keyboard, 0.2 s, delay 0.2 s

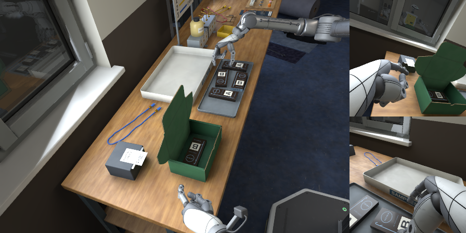R 152 754 1092, -10 90 -42, -97 0 23, 41, tips 12 11 134, 16 90 136, 7 47 80, -11 43 72. L -1 689 348, 21 57 79, 97 0 -25, 0, tips 27 -86 102, 31 -119 131, 5 -43 71, -11 -41 64. Base. Camera 1644, -9 71 70, 99 12 0

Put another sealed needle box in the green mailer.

R> f9 s4 x1
